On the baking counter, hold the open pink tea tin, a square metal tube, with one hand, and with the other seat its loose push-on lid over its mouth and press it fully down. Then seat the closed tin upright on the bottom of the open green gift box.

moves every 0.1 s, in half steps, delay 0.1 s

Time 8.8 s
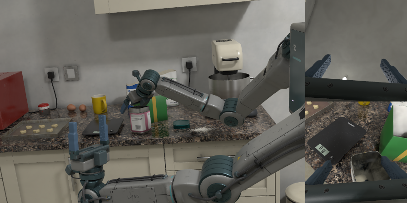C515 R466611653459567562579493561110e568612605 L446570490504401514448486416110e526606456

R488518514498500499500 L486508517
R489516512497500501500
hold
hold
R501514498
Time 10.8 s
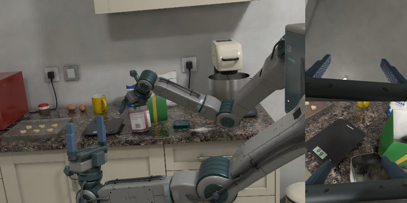C515 R465611655460567562579491560110e568612606 L444571492503401515448485416110e527607456

R521480476496498502500
R528476473493498503500
R546474468491496503500
R560474461487494505500
R565474462485494507500
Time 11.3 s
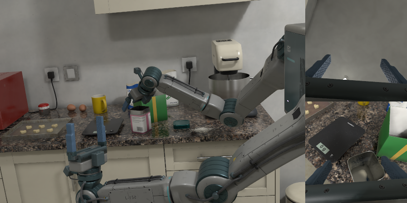C515 R472607649458569558578495562110e574612610 L444571492503401515448485416110e527607456

R559476467485494507500
R540484477
R522490486
hold
hold
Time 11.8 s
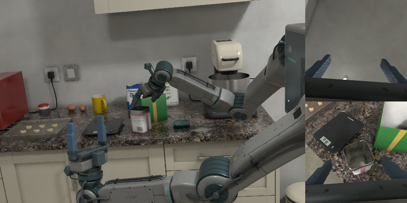C515 R479604645454571553577502564110e583609617 L444571493503401515448485416110e527607456

R502496497
hold
hold
hold
R501500503500492500500
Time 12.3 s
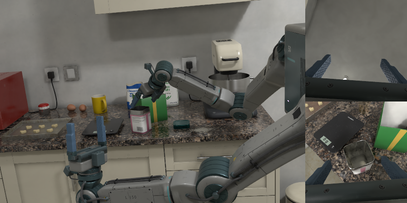C515 R479604645454572553577502564110e583609617 L444571493503401515448485416110e527607456

R499504509500484500500
R499510516500472500500
R499516523500464500500
R495524528500458500500
R489536531500460500500
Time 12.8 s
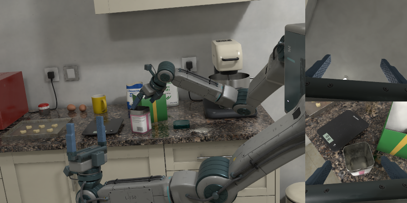C515 R478607649446572544564502576110e591604623 L444571493503401515448485416110e527607456

R476552532499470502500
R465566530 L502498497
R463566526
R468556519
R480534511
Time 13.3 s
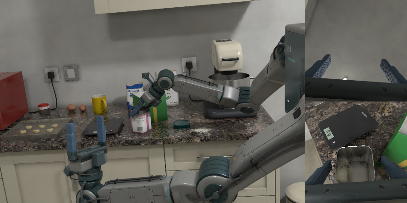C515 R473618654441572536554502584110e592604623 L444571493503401515448485416110e527607456

R492516504
hold
hold
hold
hold
